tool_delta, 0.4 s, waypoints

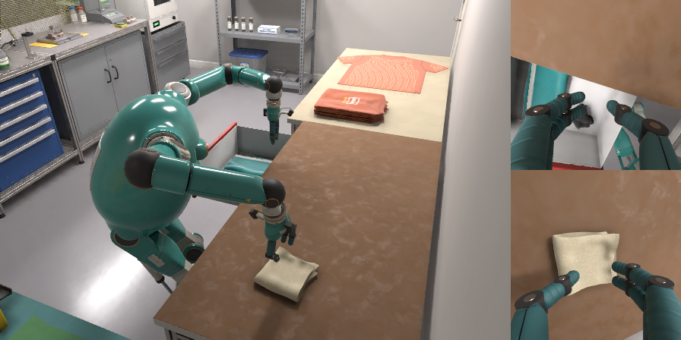R 52 807 869, 13 97 22, 51 -25 82, 46, tips 0 -32 145, 12 31 146, -12 31 146. L 54 835 1582, -1 100 -9, -12 -9 -99, 30, tips 0 24 146, 12 -23 147, -12 -23 147. Base. Camera 1738, -1 53 85, 100 3 0

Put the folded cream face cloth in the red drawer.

R485449491497500499504t500498500i500502500m500503500 L499500500500500500501t500500500i500500500m500500500 B500500500
